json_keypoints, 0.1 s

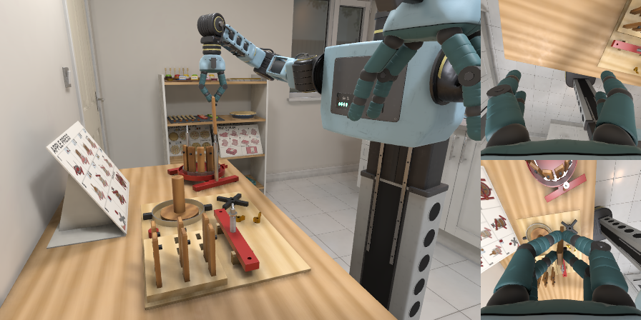R 308 -436 1134, 1 1 -100, -94 34 -1, 0, tips 19 -5 131, 19 9 130, -19 10 132, -19 -12 132. L 409 291 1167, 0 0 -100, 0 -100 0, 112, tips 19 66 131, 19 -66 131, -19 -66 131, -19 66 131. Base. Camera 744 470 1212, -49 -82 -28, -86 51 0
{"right": {"points": [306.4, -437.1, 1254.4, 317.0, -439.8, 1134.5, 298.2, -432.9, 1134.3], "thumb": [18.6, -4.5, 130.7], "index": [18.6, 8.6, 130.2], "middle": [-18.6, 9.6, 131.7], "ring": [-18.6, -12.4, 131.9]}, "left": {"points": [409.4, 290.8, 1286.9, 409.1, 225.0, 1166.9, 409.2, 356.7, 1166.9], "thumb": [18.6, 66.1, 131.0], "index": [18.6, -66.1, 131.1], "middle": [-18.6, -66.1, 131.1], "ring": [-18.6, 66.1, 131.0]}, "base": [0.0, 0.0, 0.000]}

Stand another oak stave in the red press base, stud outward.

{"right": {"points": [257.8, -511.7, 1272.2, 266.8, -515.0, 1152.2, 248.2, -507.7, 1152.3], "thumb": [18.6, -2.4, 129.0], "index": [18.6, 5.0, 128.6], "middle": [-18.6, 1.5, 128.5], "ring": [-18.6, -4.7, 129.3]}, "left": {"points": [409.3, 290.8, 1287.0, 409.1, 225.0, 1167.0, 409.1, 356.7, 1167.1]}, "base": [-0.2, -0.2, 0.000]}
